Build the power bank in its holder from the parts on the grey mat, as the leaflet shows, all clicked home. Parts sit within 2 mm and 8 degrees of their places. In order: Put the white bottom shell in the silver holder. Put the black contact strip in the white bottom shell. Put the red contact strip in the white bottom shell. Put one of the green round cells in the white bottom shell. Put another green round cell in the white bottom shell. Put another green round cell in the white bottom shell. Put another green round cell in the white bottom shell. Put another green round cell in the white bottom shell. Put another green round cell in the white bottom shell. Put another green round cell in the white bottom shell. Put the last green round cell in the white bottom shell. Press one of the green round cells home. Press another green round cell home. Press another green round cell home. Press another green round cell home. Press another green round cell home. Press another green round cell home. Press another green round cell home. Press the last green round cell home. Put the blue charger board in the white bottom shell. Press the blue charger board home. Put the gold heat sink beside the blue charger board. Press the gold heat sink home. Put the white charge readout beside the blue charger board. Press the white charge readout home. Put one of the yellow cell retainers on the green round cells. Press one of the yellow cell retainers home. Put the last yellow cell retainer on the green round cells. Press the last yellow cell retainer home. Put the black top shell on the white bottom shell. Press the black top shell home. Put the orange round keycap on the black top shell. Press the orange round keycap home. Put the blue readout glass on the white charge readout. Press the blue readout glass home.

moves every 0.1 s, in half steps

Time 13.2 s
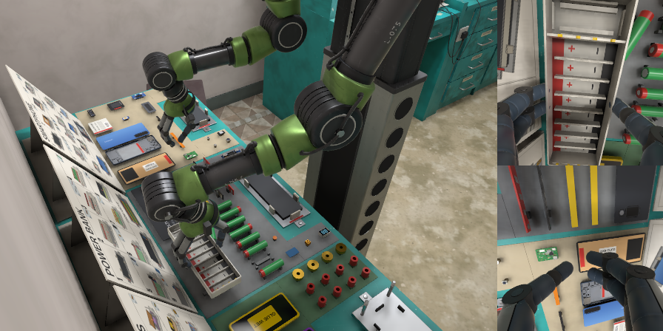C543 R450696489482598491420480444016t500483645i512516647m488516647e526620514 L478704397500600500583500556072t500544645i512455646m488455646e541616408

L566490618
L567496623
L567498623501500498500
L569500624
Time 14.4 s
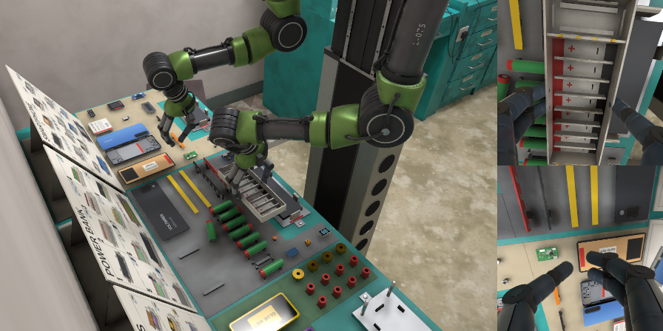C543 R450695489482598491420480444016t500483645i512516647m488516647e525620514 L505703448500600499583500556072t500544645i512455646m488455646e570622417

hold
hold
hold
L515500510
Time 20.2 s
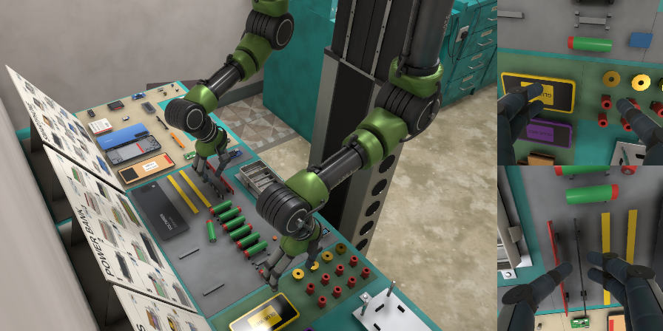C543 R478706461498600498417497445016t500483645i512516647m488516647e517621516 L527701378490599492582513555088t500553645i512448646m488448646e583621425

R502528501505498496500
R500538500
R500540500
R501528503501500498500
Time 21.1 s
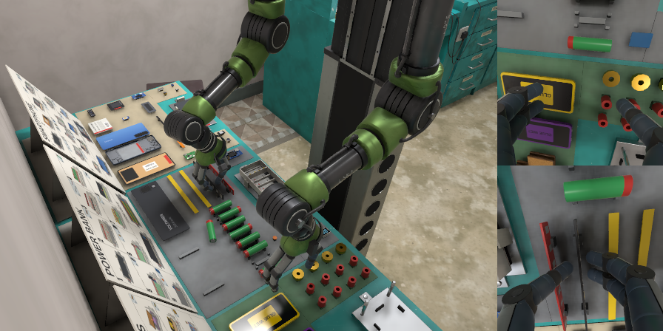C543 R478713461500600500417500444016t500483645i512516647m488516647e514622512 L527701378490599492582513555088t500553645i512448646m488448646e583621425

R496500509
hold
hold
hold
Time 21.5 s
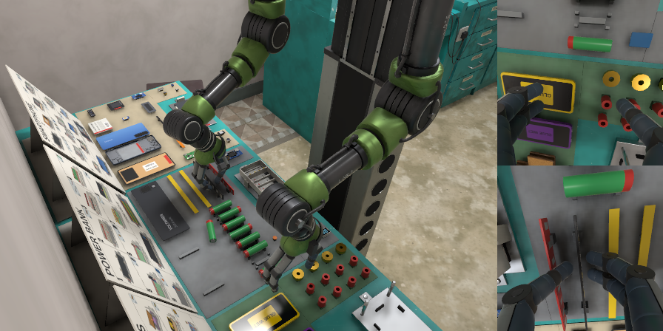C543 R478713462500600500417500444016t500483645i512516647m488516647e514622512 L527701378490599492582513555088t500553645i512448646m488448646e583621425

R501498503
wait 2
Rt500504500i500496500m500496500
Rt500505500i500495500m500495500
Rt500505500i500495500m500495500
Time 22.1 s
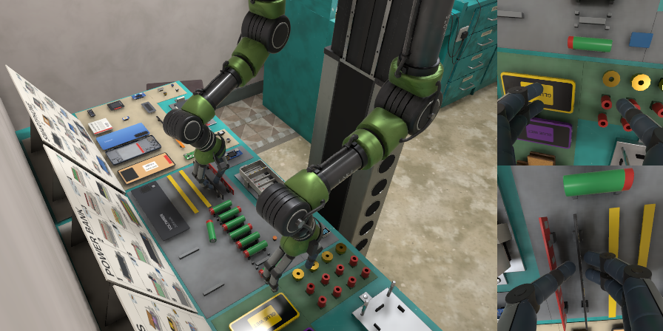C543 R478713463500600500417500444009t500487645i512512647m488512647e514622512 L527701378490599492582513555088t500553645i512448646m488448646e583621425

Rt500505500i500495500m500495500
R502500501t500505500i500495500m500495500
Rt500505500i500495500m500495500
R502498501t500503500i500497500m500497500
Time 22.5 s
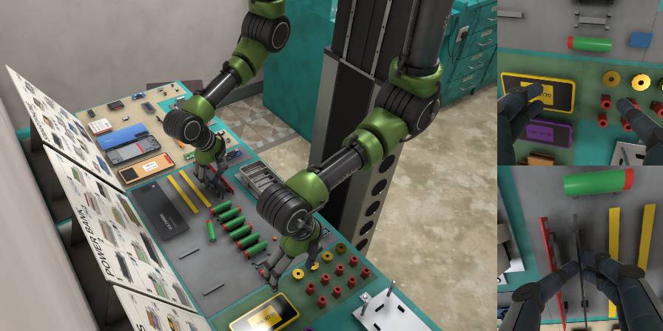C543 R478713463500600500417500444000t500491646i512508647m488508647e514622512 L527701378490599492582513555088t500553645i512448646m488448646e583621425

R502484501t500503498i500497498m500497498
R506468502t500506496i500495497m500495497
R525452498496500502500t500508496i500494497m500494497
R552446491494502506500
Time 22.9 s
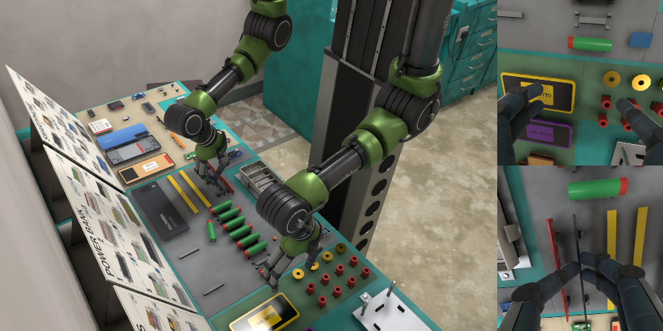C543 R479708462499600499417499444000t500492645i512507646m488508646e516621514 L527701378490599492582513555088t500553645i512448646m488448646e583621425

R586458485498500503500
R610474479501500498500m500494497
R626490475503498495500
R634496475
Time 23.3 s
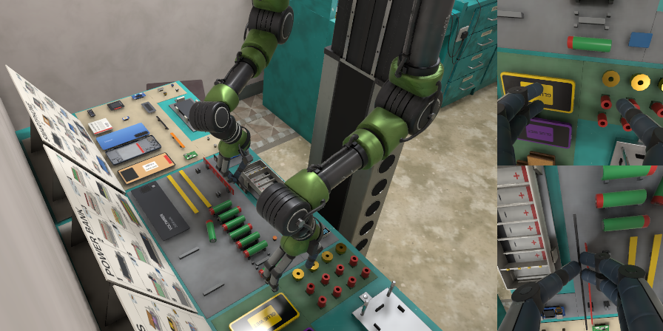C543 R496704459499600500417499444000t500492645i512507646m488508646e518620522 L527701378490599492582513555088t500553645i512448646m488448646e583621425

R637498473
R636500475
R636500475
R631500476
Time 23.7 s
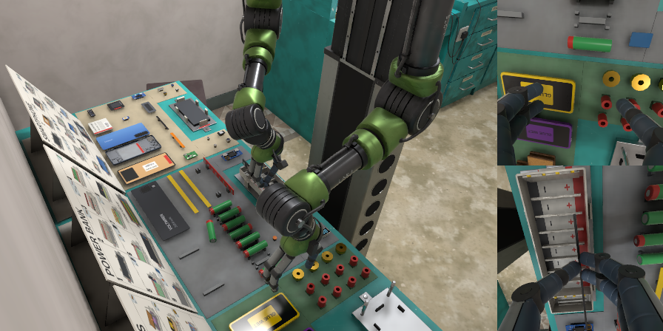C543 R518704454499600500418499443000t500492645i512507646m488508646e513620526 L527701378490599492582513555088t500553645i512448646m488448646e583621425

R609500480
R584500486
R550500492
hold
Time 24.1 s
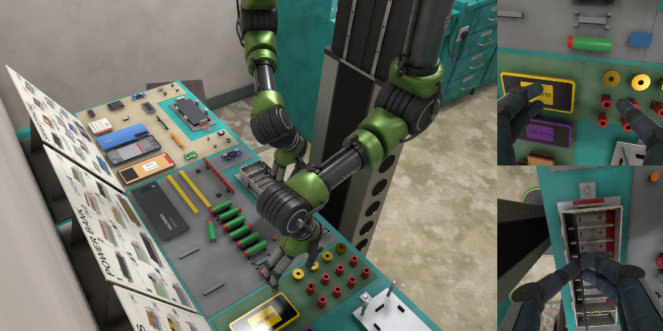C543 R530704452499600500417499444000t500492645i512507646m488508646e509620524 L527701378490599492582513555088t500553645i512448646m488448646e583621425

hold
hold
hold
hold
R506500502506502502500
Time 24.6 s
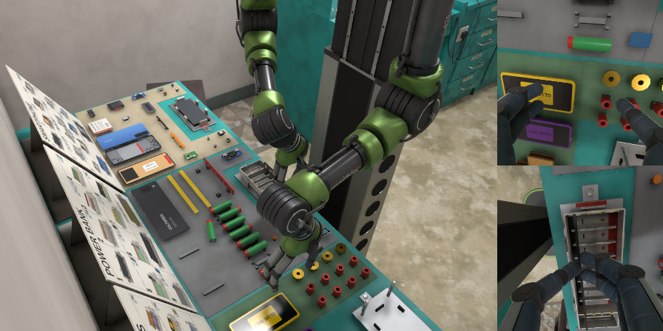C543 R531704452500600500417500444000t500492645i512507646m488508646e509620524 L527701378490599492582513555088t500553645i512448646m488448646e583621425

R511502502511502505500
R513510502514502504500
R512518503514500504500
R513518502
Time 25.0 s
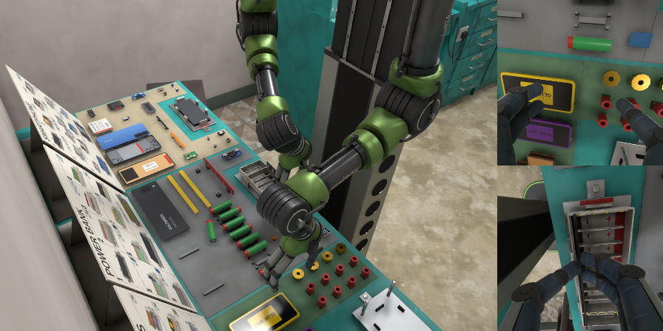C543 R533706452498600507417502444000t500492645i512507646m488508646e509621520 L527701378490599492582513555088t500553645i512448646m488448646e583621425

R514512500
R511508502498500499500
R505508503495500497500
R502510504492500495500
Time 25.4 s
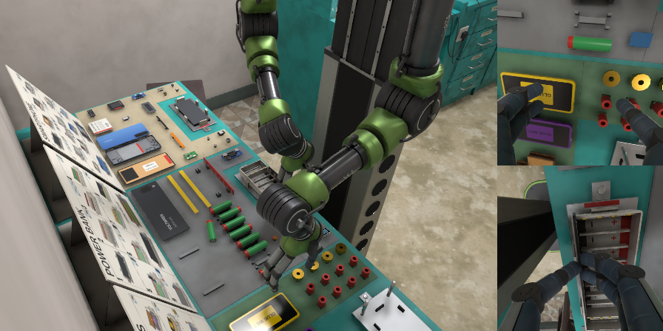C543 R534707452498600507417502444000t500492645i512507646m488508646e509621518 L527701378490599492582513555088t500553645i512448646m488448646e583621425

R499510504490500493500
R498508506492500495500
R497506505493500496500
hold
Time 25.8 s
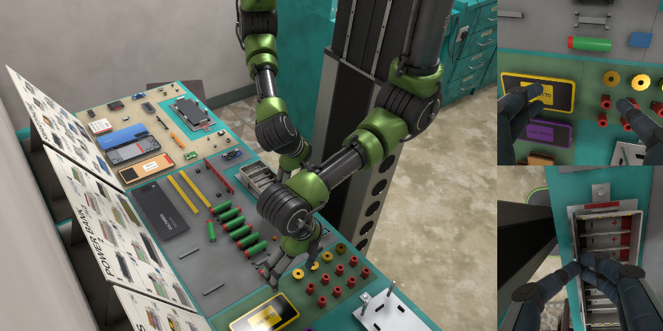C543 R534708453502600502417502444000t500492645i512507646m488508646e509621521 L527701378490599492582513555088t500553645i512448646m488448646e583621425

R499506504
hold
hold
R499492504
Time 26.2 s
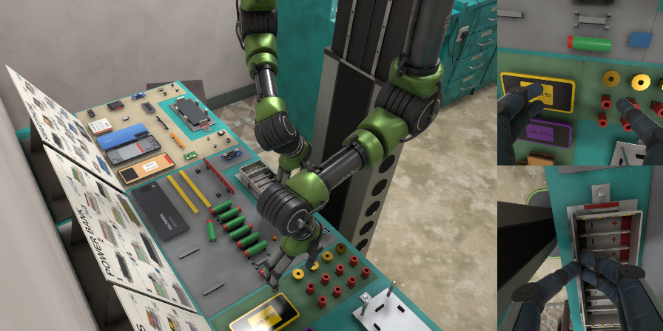C543 R534708453502600501417502444000t500492645i512507646m488508646e509621522 L527701378490599492582513555088t500553645i512448646m488448646e583621425

R498482503502500501500
R495476504507500504500
R491476503512500508500
R491482503514500512500
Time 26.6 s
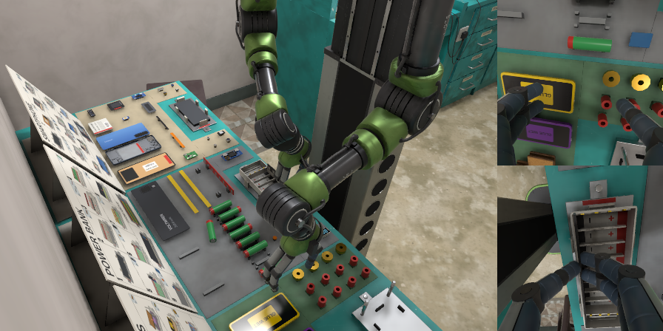C543 R533705453500600505417502444000t500492645i512508646m488508646e509621522 L527701378490599492582513555088t500553645i512448646m488448646e583621425

R491486503514500512500i500493497m500494498
hold
hold
R499498502
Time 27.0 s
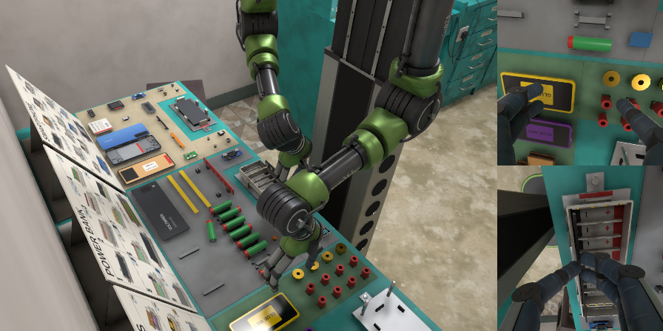C543 R532703454495599510417502444000t500492645i512508646m488508646e509621519 L527701378490599492582513555088t500553645i512448646m488448646e583621425

R499498502502500501500
hold
hold
R500502500505500503500
R501504498510500507500
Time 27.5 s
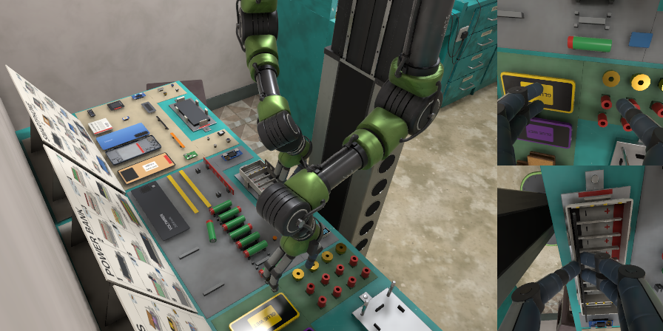C543 R531704454494599512417502444000t500492645i512508646m488508646e509621519 L527701378490599492582513555088t500553645i512448646m488448646e583621425

R501506498517500511500
R501508498521498511500
R501510498525498514500
R501510498526498515500
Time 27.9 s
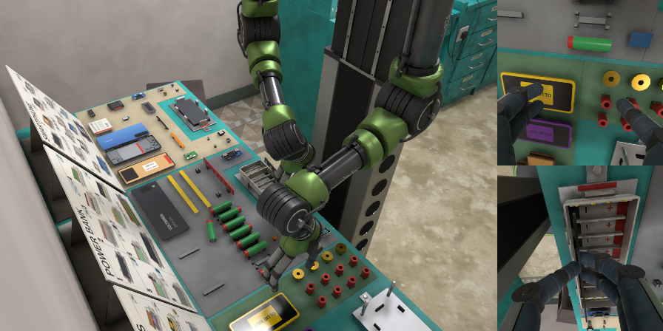C543 R531705454489597521417503444000t500492645i512508646m488508646e510622512 L527701378490599492582513555088t500553645i512448646m488448646e583621425

R503516499520498513500
R502520501515498510500
R506518502508500505500
R510512499
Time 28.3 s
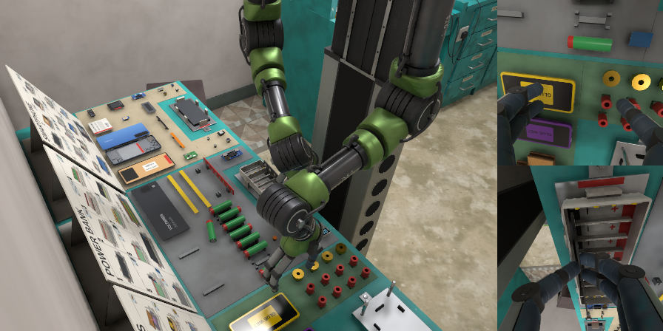C543 R531707453482594531417503444000t500492645i512507646m488508647e511622504 L527701378490599492582513555088t500553645i512448646m488448646e583621425

R509510501498500499500
R506510502493500496500
R502514504490500493500
R501516503488500492500t500505498m500492496
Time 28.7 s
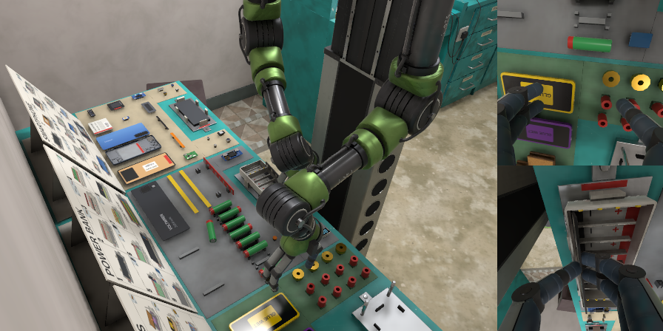C543 R532708454484595528417503444000t500494644i512508646m488509647e511622505 L527701379490599492582513555088t500553645i512448646m488448646e583621425

R499518504490500493500t500506498i500494498m500493497
R498518503
R498518503495500497500
hold
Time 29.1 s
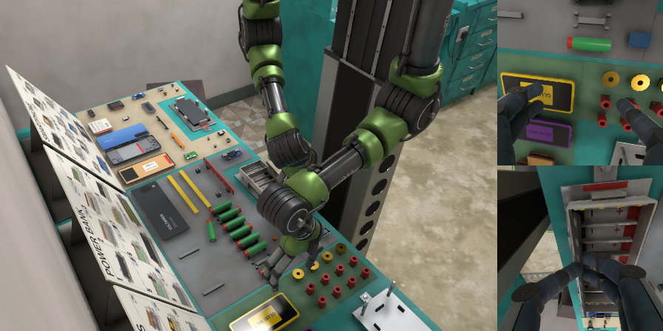C543 R532708454487596525418504443000t500494643i512509647m488509647e510622507 L527701379490599492582513555088t500553645i512448646m488448646e583621425

hold
hold
R499508502
R497498501
R497488501494500501500
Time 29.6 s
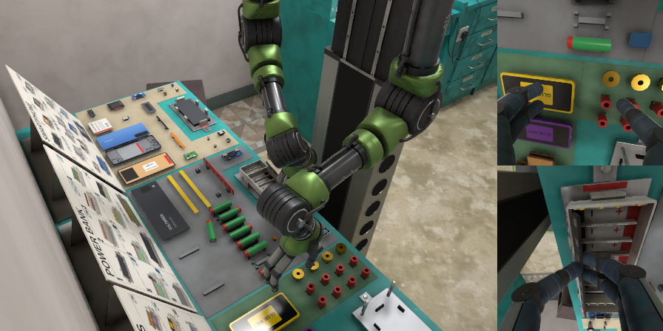C543 R532708454488596525418504443000t500494643i512509647m488509647e510622508 L527701379490599492582513555088t500553645i512448646m488448646e583621425

R496480499493500500500
R496478499489502498500
R494480498486502496500
R493486500486502496500
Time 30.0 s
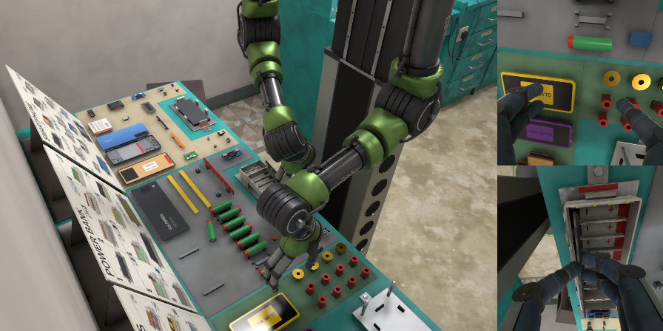C543 R531705453489597520417502444000t500493644i512508647m488508647e510622512 L527701378490599492582513555088t500553645i512448646m488448646e583621425

R494488498488500497500
R497492501491500499500
hold
hold
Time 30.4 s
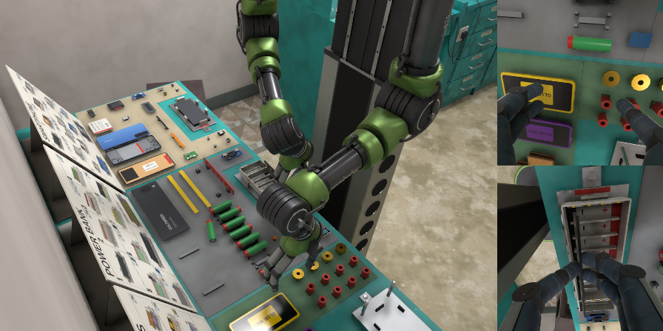C543 R531704453490598515417500444000t500493644i512508647m488508647e509621516 L527701378490599492582513555088t500553645i512448646m488448646e583621425

hold
R499500502
Rt500507497i500494498m500494498
R501500503
R503502502501498503500
R508502503502498508500
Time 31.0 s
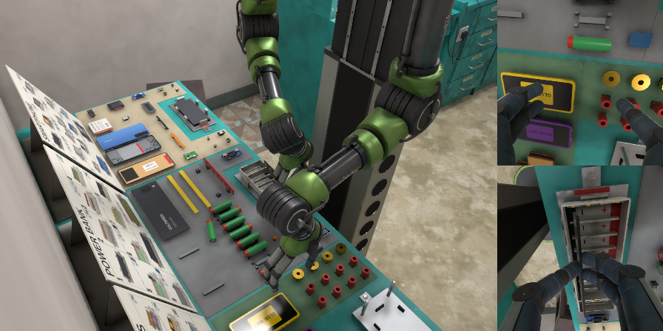C543 R531704453490598514417500444000t500493644i512508647m488509647e509621516 L527701378490599492582513555088t500553645i512448646m488448646e583621425

R509504504502496516500
R511506505502496518500
R511512505502496518500
R509516504
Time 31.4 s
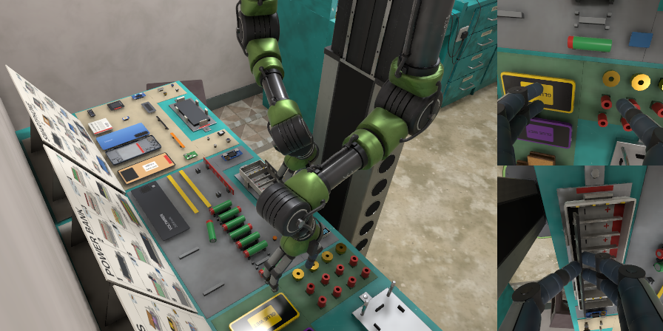C543 R532705454481597515419493442000t500493644i512508647m488509647e509622514 L527701378490599492582513555088t500553645i512448646m488448646e583621425

R511516502
R512512500
R509508501498500499500
R505506503495500497500
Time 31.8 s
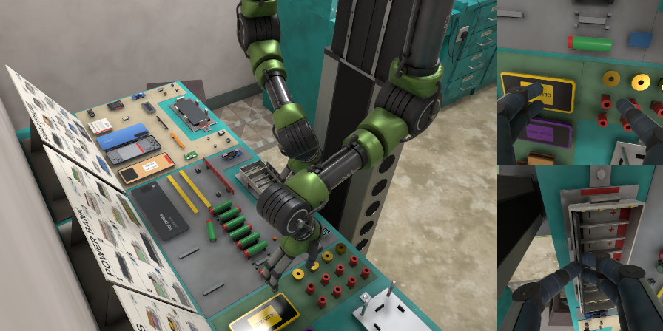C543 R533707454478596515419491442000t500493644i512508647m488509647e509622512 L527701378490599492582513555088t500553645i512448646m488448646e583621425

R501508506492500495500
R499508504490500493500t500508496
R498508506490500493500
R497506505492500495500
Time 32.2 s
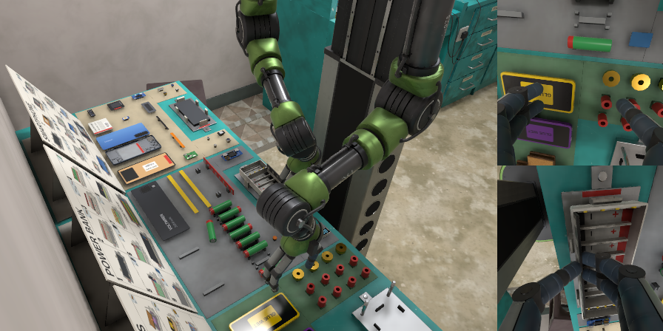C543 R533708454481598511419491442000t500493644i512509647m488509647e508621515 L527701378490599492582513555088t500553645i512448646m488448646e583621425

hold
hold
hold
hold
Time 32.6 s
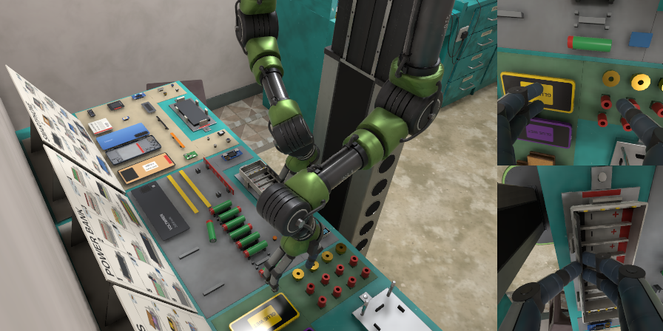C543 R533709454483598509419491442000t500494644i512509647m488509647e508621517 L527701378490599492582513555088t500553645i512448646m488448646e583621425

Rt500504499i500497499m500497499
Rt500500501i500499500m500499500
Rt500498500i500501500m500501500
Rt500497500i500503500m500503500
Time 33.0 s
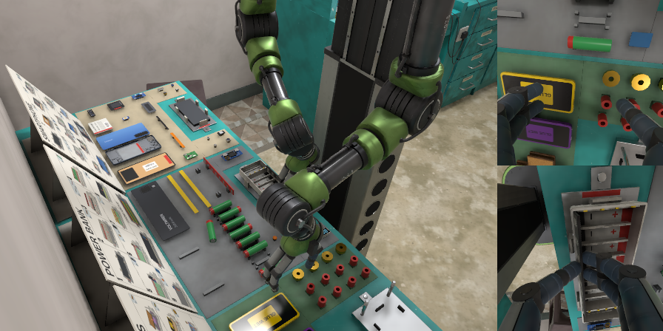C543 R533708454483598509419491442000t500493644i512510648m488510647e508621517 L527701378490599492582513555088t500553645i512448646m488448646e583621425

R501502503t500496500i500504500m500504500
Rt500493500i500506499m500506499
Rt500491501
hold
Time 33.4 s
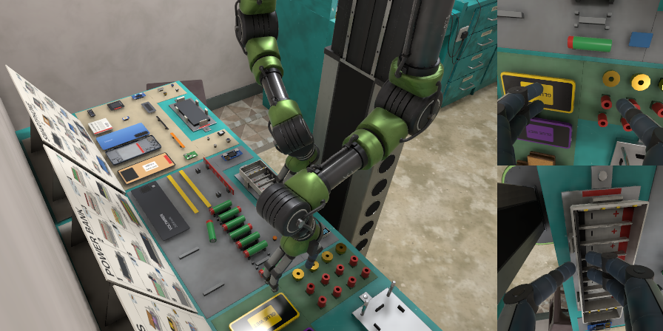C543 R533709454483598509419491442014t500485644i512515646m488516646e508621517 L527701378490599492582513555088t500553645i512448646m488448646e583621425

Rt500497501i500501500m500501500
hold
R500492500
R500476500
R480468508498500499500
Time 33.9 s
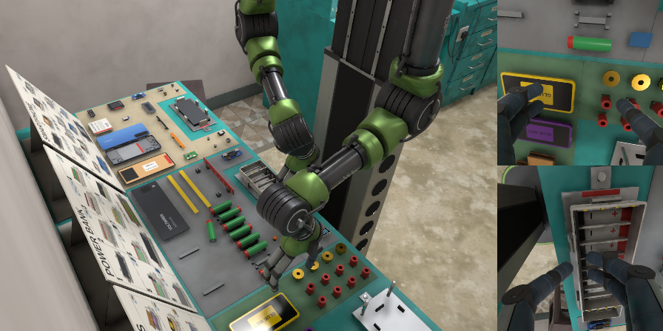C543 R533708454483598509419491442016t500483645i512516647m488516647e508621517 L527701378490599492582513555088t500553645i512448646m488448646e583621425

R444472523498500496500
R409482536496500492500
R387492545495500489500
R377496549495500489500
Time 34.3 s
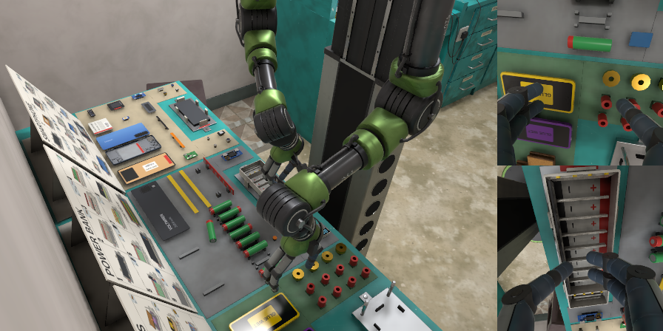C543 R522704458487599507419493442016t500483645i512516647m488516646e509620526 L527701378490599492582513555088t500553645i512448646m488448646e583621425

R373498551495502489500
R373498551494502491500
R373500551494502491500
R374500554493500493500
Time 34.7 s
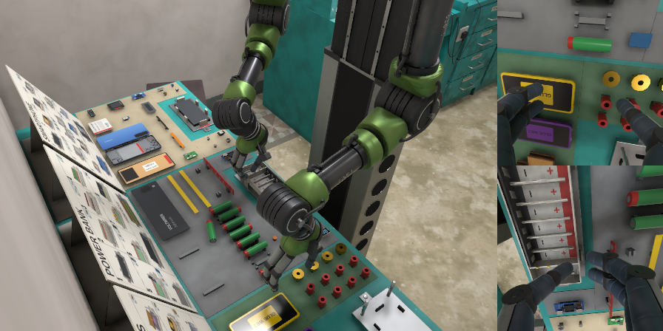C543 R501704466494600503418497443016t500483645i512516647m488516647e518619530 L527701379490599492582513555088t500553645i512448646m488448646e583621425

R377500553489500495500
R393504547489502498500
R419512536494500498500
R450514522
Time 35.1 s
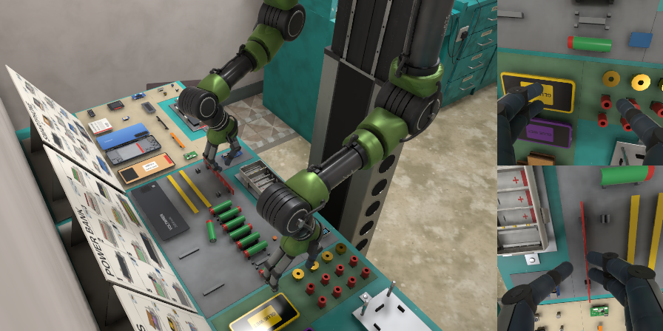C543 R484704473498600497417496444016t500483645i512516647m488516647e525619524 L527701378490599492582513555088t500553645i512448646m488448646e583621425

R473512511
R489506505502500501500
hold
hold
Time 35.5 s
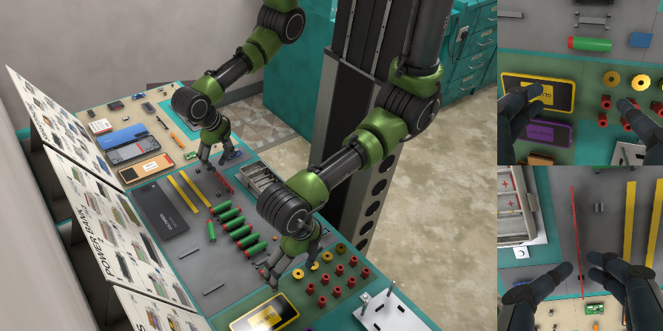C543 R480706474498600498417497444016t500483645i512516647m488516647e525620522 L527701378490599492582513555088t500553645i512448646m488448646e583621425

hold
R512498486
R520498470
R527500458501500498500
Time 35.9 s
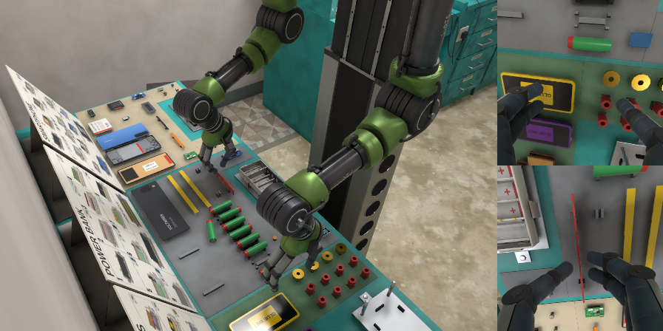C543 R482706471497600498417497444016t500483645i512516647m488516647e524620522 L527701378490599492582513555088t500553645i512448646m488448646e583621425

R529500457502500497500
R523500469
R514498483
hold
